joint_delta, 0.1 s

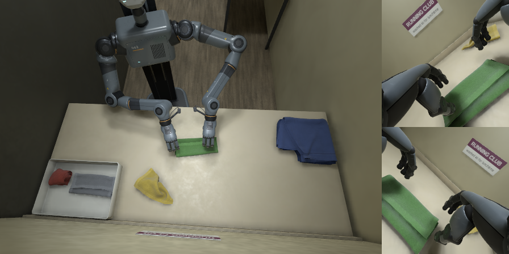R joints 35 18 -52 100 -4 -79 64, 602 23 94, 21 2 -98, 98 2 22, 58, tips 17 10 124, 27 84 125, 6 84 125, -16 84 121. L joints 51 75 -76 112 25 -32 69, 625 204 92, 21 -7 -98, -93 28 -22, 50, tips 17 -13 124, 27 -80 125, 6 -81 125, -16 -80 121. Torso joints 642. Base. Camera 984 72 1196, -38 5 -92, 22 97 -4

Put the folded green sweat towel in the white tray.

R499463471476458478537502t500499500i500500500m500501500r500500500 L478530498495499555479501t500501500i500501500m500501500r500500500 B500500500
